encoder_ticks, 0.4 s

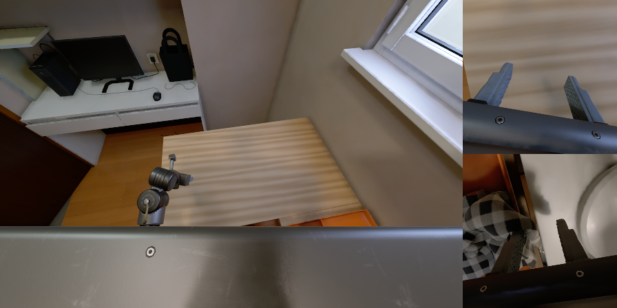R joints -2 4 118 97 -56 -92 17, -49 -614 88, -9 -14 -99, -98 -18 12, 44. L joints -10 0 0 118 -18 -83 8, 419 233 146, 42 -3 -91, -17 -98 -5, 70. Torso joints 943. Base. Head 0 58. Camera 119 0 845, 53 0 -85, 0 -100 0
2030,2089,3394,3148,1406,1007,2243,44,1929,2054,2051,3394,1841,1106,2137,70,943,0,0,2048,2048,2709

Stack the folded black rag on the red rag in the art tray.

2054,2086,3408,3191,1399,986,2232,44,1929,2053,2052,3394,1840,1106,2136,70,943,0,0,2048,2048,2709
